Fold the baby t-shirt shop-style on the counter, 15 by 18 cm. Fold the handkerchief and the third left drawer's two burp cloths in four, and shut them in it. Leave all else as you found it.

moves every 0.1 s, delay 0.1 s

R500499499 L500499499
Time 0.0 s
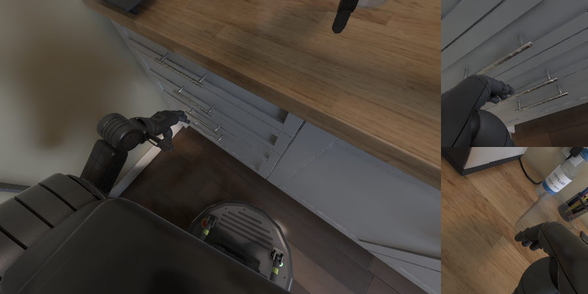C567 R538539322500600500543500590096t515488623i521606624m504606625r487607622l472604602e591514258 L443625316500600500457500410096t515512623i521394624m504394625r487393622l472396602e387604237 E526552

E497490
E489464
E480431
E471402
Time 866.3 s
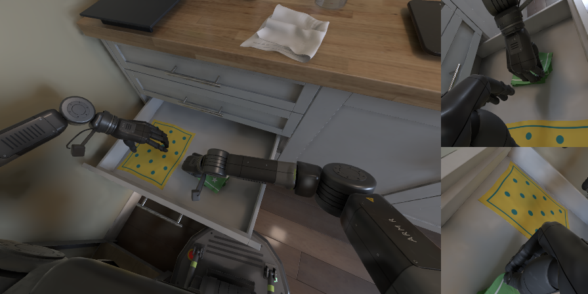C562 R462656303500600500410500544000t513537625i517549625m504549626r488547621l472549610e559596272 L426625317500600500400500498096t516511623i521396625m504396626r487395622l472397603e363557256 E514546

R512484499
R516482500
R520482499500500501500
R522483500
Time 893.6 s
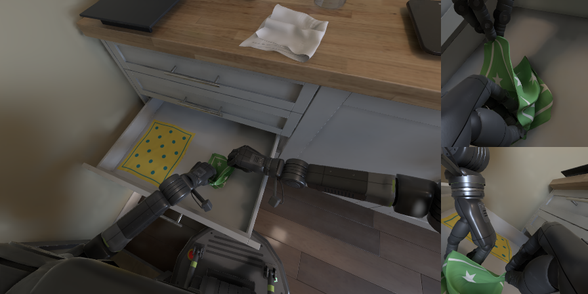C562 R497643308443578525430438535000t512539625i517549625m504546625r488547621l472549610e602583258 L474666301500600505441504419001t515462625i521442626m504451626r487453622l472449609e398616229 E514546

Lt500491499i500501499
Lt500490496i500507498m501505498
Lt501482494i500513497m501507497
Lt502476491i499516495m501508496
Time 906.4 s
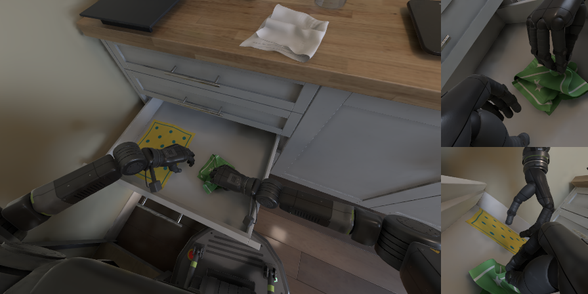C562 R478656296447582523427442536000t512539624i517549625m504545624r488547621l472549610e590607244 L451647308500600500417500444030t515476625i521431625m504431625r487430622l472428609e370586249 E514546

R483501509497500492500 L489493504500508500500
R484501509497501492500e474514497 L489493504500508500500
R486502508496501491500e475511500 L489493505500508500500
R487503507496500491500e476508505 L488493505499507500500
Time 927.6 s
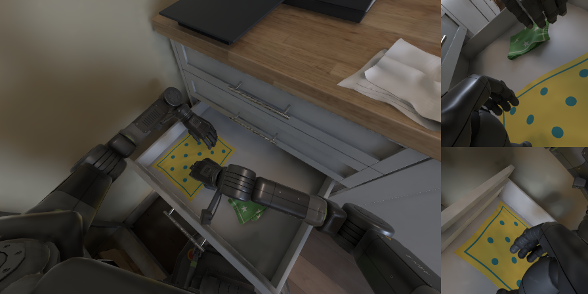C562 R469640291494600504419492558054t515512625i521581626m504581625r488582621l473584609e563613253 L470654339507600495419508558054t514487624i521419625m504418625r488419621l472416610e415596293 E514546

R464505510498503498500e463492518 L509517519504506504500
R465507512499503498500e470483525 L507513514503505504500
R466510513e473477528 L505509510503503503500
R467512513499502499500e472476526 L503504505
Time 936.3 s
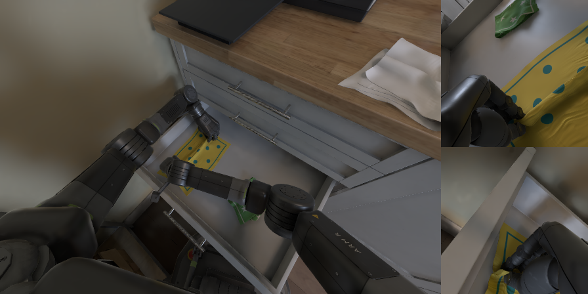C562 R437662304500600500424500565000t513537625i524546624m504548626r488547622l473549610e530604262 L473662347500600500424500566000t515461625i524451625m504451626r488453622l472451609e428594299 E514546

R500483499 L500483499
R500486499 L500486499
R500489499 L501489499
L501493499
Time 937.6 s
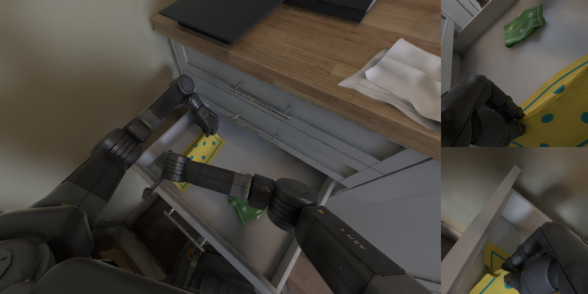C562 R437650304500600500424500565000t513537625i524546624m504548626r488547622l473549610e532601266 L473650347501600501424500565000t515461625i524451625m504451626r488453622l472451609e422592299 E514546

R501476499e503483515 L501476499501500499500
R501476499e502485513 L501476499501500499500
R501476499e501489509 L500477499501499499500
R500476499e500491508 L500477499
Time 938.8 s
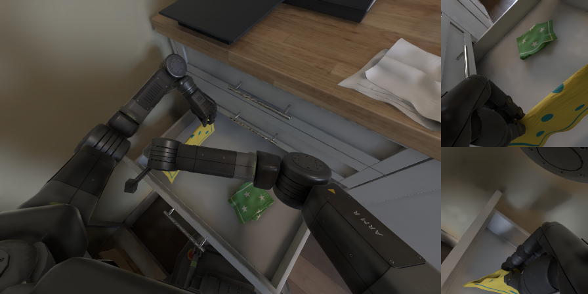C562 R437632304500600500424500565000t513537625i524546624m504548626r488547622l473549610e534589275 L473632347503600504423499564000t515461625i524451625m504451626r488453622l472451609e416588299 E514546

hold
hold
hold
hold
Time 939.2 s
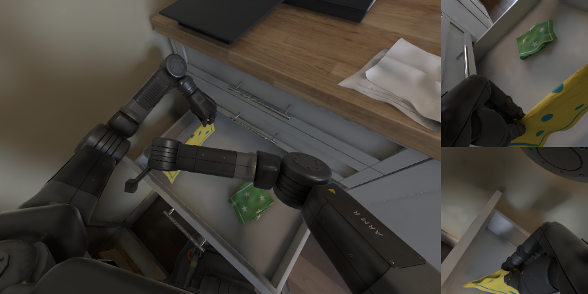C562 R437632304500600500424500565000t513537625i524546624m504548626r488547622l473549610e534589275 L473632347503600504423499564000t515461625i524451625m504451626r488453622l472451609e416588299 E514546

hold
hold
hold
hold
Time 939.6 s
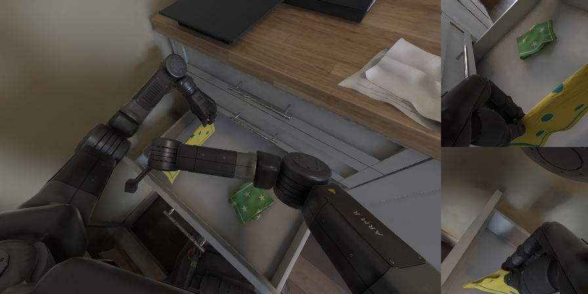C562 R437632305500600500424500565000t513537625i524546624m504548626r488547622l473549610e534589275 L473632347503600504423500564000t515461625i524451625m504451626r488453622l472451609e416588299 E514546

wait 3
R497500502501502500500 L497500502501500499500
R495502505501504501500 L494502504
R492505506502506502500 L491505506503500500500
R492508506503508503500 L491508506504500502500
R494510503504509504500 L494511504505500503500
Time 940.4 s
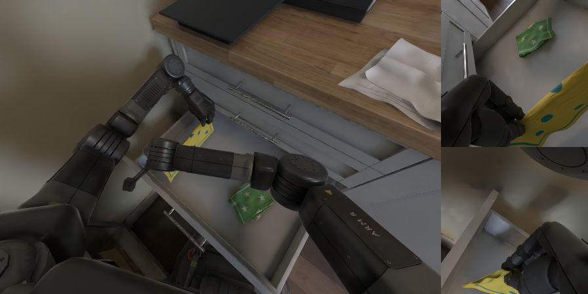C562 R436633306499600501427499568000t513537625i524546624m504548626r488547622l473549610e532590274 L471633349504600506423499564000t515461625i524451625m504451626r488453622l472451609e415588299 E514546

R498512501506509505500 L498512500507499504500
R504514497508508506500 L504513496509499505500
R508515492509506507500 L509514492509499507500
R511514489508504507500 L512513490508499506500
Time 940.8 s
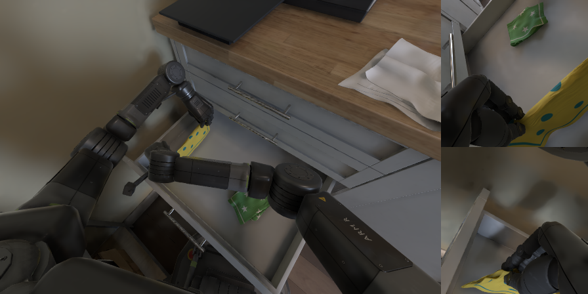C562 R435639307492599511437487577000t513537625i524546624m504548626r488547622l473549610e533597269 L470639350497599516423487563000t515461625i524451625m504451626r488453622l472451609e413591296 E514546

R512511488507502506500e518521485 L513511489508499505500
R513508488505501505500e517522482 L513508489507499504500
R514506487504500504500e517519483 L514506488505499503500
R515505487504500503500 L515505487504500503500
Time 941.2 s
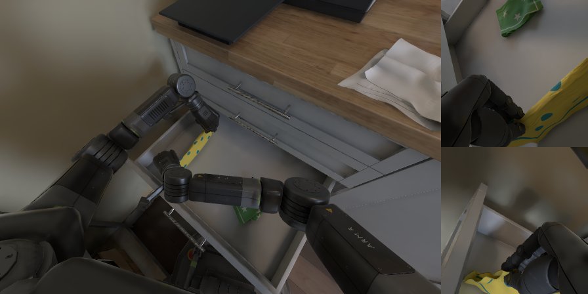C562 R439644304485597520441475577000t513537625i524546624m504548626r488548622l473549610e541606263 L474644346490596526424476560000t515461625i524451625m504451626r488453622l472451609e413594294 E514546

R515505487504500502500 L516504487504500502500
R515505487503500502500e516515485 L516504487503500502500
R515505487502500502500e515517480 L515504487503499502500
R515505487502500502500e515515481 L515505487503499502500
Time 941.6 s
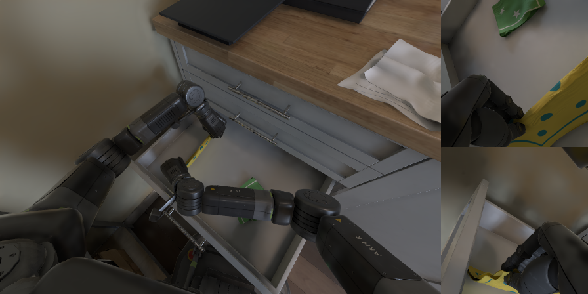C562 R444646299482595524441470575000t513537625i524546624m504548626r488548622l473549610e546610259 L480646342487594530424471558000t515461625i524451625m504451626r488453622l472451609e414595293 E514546

R514505487502500502500 L515504488503500501500
R514505487502499502500 L515505487502500501500
R514505487502498501500 L514505488502500501500
R513505488502498501500 L514505489502500501500e505502500
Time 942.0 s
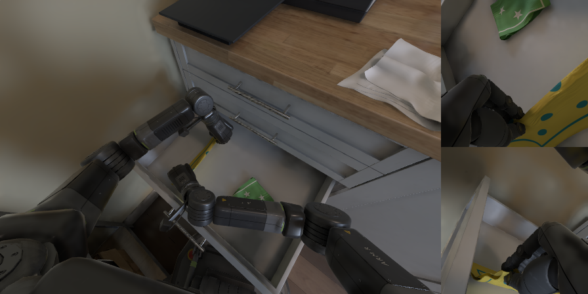C562 R450648294479594527442466574000t513537625i524546624m504548626r488548622l473549610e554615251 L486648337484593533424467556000t515461625i524451625m504451626r488453622l472451609e416598292 E514546

R512504490 L512504490
R509503492501499501500 L509502492501500501500
R507502494 L507502494
R504501496
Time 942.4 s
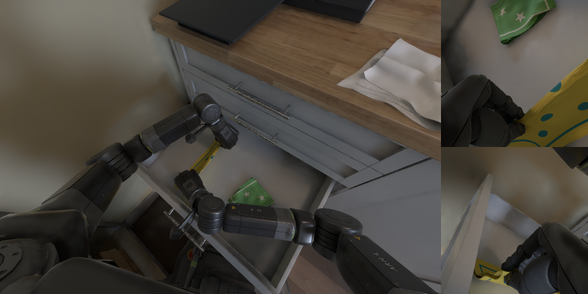C562 R454650291477593528441464572000t513537625i524546624m504548626r488548622l473549610e559616249 L490650333483592535425465556000t515461625i524451625m504451626r488453622l472451609e418599292 E514546

hold
hold
R502501498499499500500 L503500497
R505503496499498500500 L505502495501499500500
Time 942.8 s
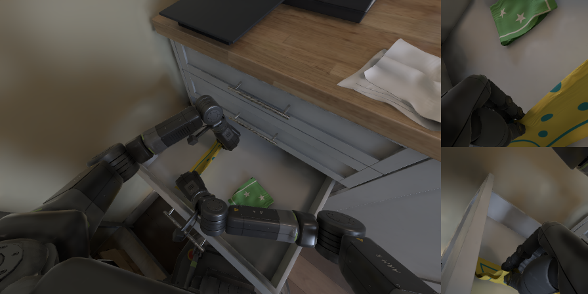C562 R455651290477593527440464572000t513537625i524546624m504548626r488548622l473549610e560616248 L491651333483592535425465556000t515461625i524451625m504451626r488453622l472451609e418599292 E514546

R508505493499497500500 L509504493
R511506491500496500500 L510506492
R512508490500496500500e516498498 L512508490
R513509489500495500500e517497498 L513510489
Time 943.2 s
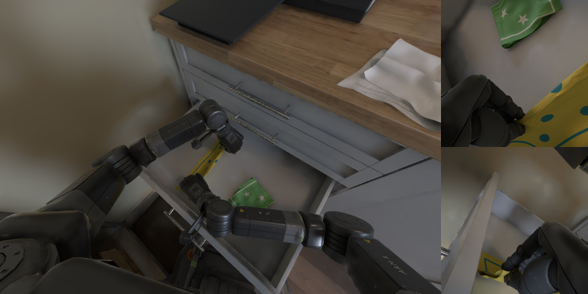C562 R459654287476594526437465569000t513537625i524546624m504548626r488548622l473549610e565616247 L494653330483592536424465555000t515461625i524451625m504451626r488453622l472451609e420601291 E514546

R513510489500495500500e517497497 L514510489
R513511489500495500500e517497496 L513511489
R513512489499495500500 L512511489499501499500
R512511490499495499500 L512511489
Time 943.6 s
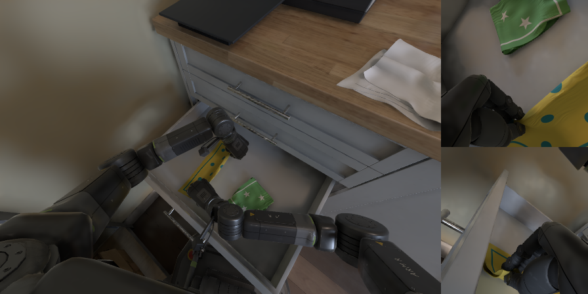C562 R464658283474594524432465564000t513537625i524546624m504548626r488547622l473549610e571615246 L500658325483592535424465555000t515461625i524451625m504451626r488453622l472451609e424604289 E514546

R512510490499496499500 L511510491
R511508491500497500500 L511508491500500499500
R509506492500498500500 L509505492
R506504494 L507503494
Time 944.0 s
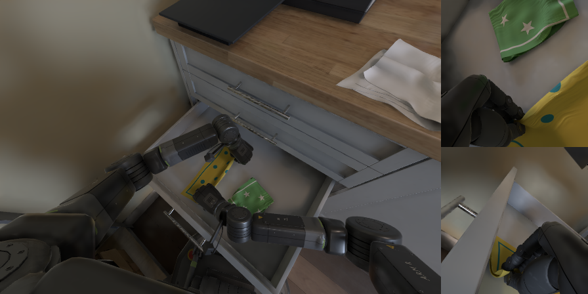C562 R468662279474594522429466561000t513537625i524546624m504548626r488547622l473549610e576614244 L504662322484593535424466556000t515461625i524451625m504451626r488453622l472451609e426606288 E514546

R503502496500499500500 L504501497
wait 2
L500499499
hold
Rt504522492i496493497m500495497r500502500l499501500 Lt503479491i496510495m500505497r499498500l500498501
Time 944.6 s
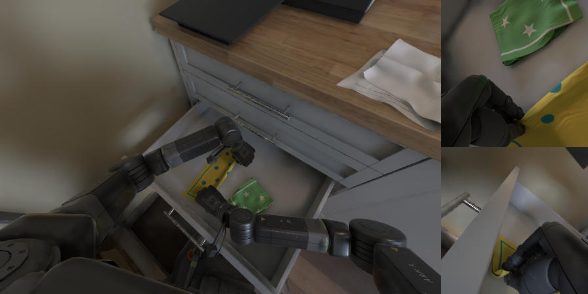C562 R469663279474594522428466561000t513537625i524546624m504548626r488547622l473549610e577614243 L505663321485593535424466556000t515461625i524451625m504451626r488453622l472451609e427607288 E514546

Rt503509496i498503500m500505499r499509501l498508501 L500499500t501492496i497500499m499496499r499491501l499492501
Rt502495499i499515501m500513499r499516500l498516501 Lt501508499i498488500m500486500r500486500l500483501
Rt503489500i500520502m500515500r500519501l500516500 Lt501514500i499481501m500483500r500484500l500484500
Rt503486501i499519500m500515501r501512499l501510499 Lt501516501i499483500m500486500r501491499l500491499
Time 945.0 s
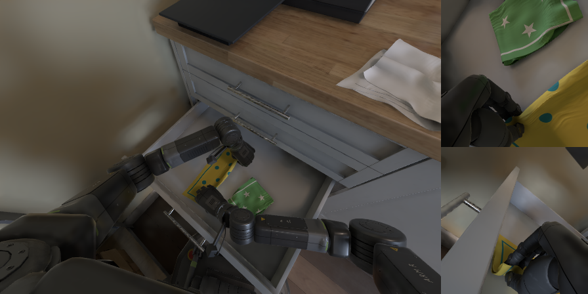C562 R469663279474594522428466561010t514534624i522558626m504560625r487562622l471563610e577614243 L505663321485593535424466556012t515466624i521440626m504439625r487440622l472437610e427607288 E514546

Rt501492500i499511499m500508500l501506499 Lt500509501i500492500m500494500r500492500l501494499
Rt500498500i500503499l501504499 Lt500502500r500496500
Li500501500
Ri500499500
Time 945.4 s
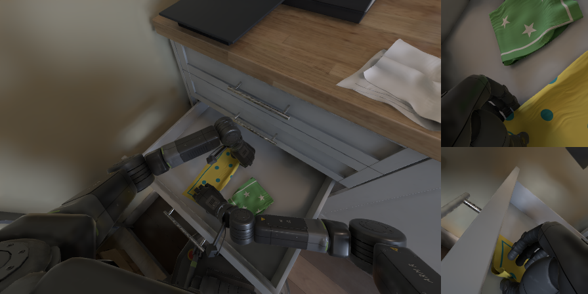C562 R469663279474594522428466561026t515526624i521568625m504568625r488567621l473570609e577614243 L505663321485593535424466556026t515474624i521432626m504432625r488432621l473431609e427607288 E514546

Ll500499500
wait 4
R502499498 L501499498
R506499495 L504499497
R510499491 L507499494
R515499488 L510499491
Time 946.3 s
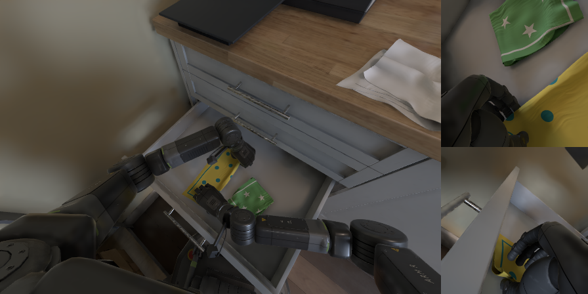C562 R470663278474594522428466561026t515526624i521567625m504568625r488567621l473570609e578614243 L505663321485593535424466556026t515474624i521432626m504432625r488432621l473430609e427607287 E514546

R516494487 L512498489
R516486489e517493498 L514498488
R513480492499502499500 L513494489
R512479495498505498500 L509488490
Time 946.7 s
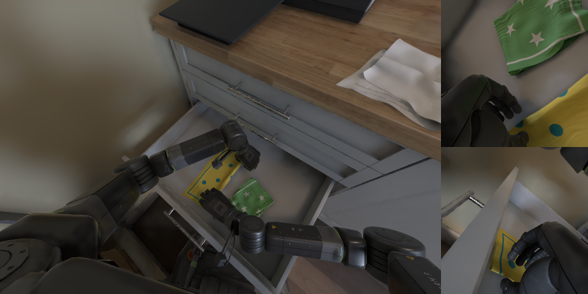C562 R476659273474594522428466561026t515526624i521567625m504568625r488567621l473570609e585612240 L510663316484592535424466556026t515474624i521432626m504432625r488432621l473430609e431608287 E514546

R510480496497508497500 L504483492499500500500
R509481497497509497500 L500481495498501499500
R509483498496509497500 L498482497496503498500
R509484499496510497500 L498482499495504497500
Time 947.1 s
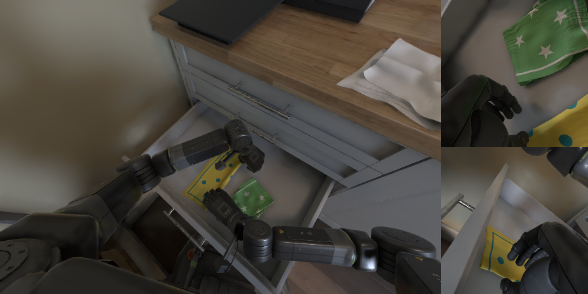C562 R480653272478595521433470568026t515526624i521567625m504568625r488567621l473570609e586612239 L512657314485593534424467557026t515474624i521432626m504432625r488432621l473430609e431607288 E514546

R509485499496510496500 L496484499495504497500
R508486499497510496500e493502503 L495484500495504497500
R507489500497509497500 L494484500495503497500
R505492501497508497500 L495485501495503497500
